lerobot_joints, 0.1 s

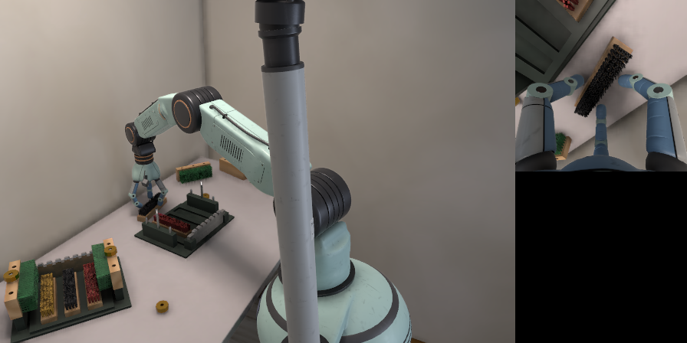R joints 18 59 55 2 59 -29, 613 -216 44, 0 -1 -100, 99 17 0, 59, tips 0 -37 147, 32 19 147, -32 19 147. Torso joints 276. Base. Camera -214 649 714, 39 -81 -44, -90 -44 2
{"j1.pos": 18.5, "j2.pos": 58.5, "j3.pos": 54.9, "j4.pos": 2.1, "j5.pos": 59.1, "j6.pos": -29.2, "grip.pos": 41, "thumb_x.pos": 0.0, "thumb_y.pos": -37.3, "thumb_z.pos": 146.6, "index_x.pos": 32.0, "index_y.pos": 18.9, "index_z.pos": 146.5, "middle_x.pos": -32.3, "middle_y.pos": 18.8, "middle_z.pos": 146.9, "t1.pos": 276.5, "forward.pos": 0.0, "left.pos": 0.0, "turn_left.pos": 0.0}

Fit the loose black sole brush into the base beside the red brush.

{"j1.pos": 18.5, "j2.pos": 58.7, "j3.pos": 55.0, "j4.pos": 2.1, "j5.pos": 58.8, "j6.pos": -29.2, "grip.pos": 41, "thumb_x.pos": 0.0, "thumb_y.pos": -37.3, "thumb_z.pos": 146.5, "index_x.pos": 31.9, "index_y.pos": 18.9, "index_z.pos": 146.6, "middle_x.pos": -31.6, "middle_y.pos": 18.1, "middle_z.pos": 146.2, "t1.pos": 276.5, "forward.pos": -0.1, "left.pos": 0.0, "turn_left.pos": 0.0}
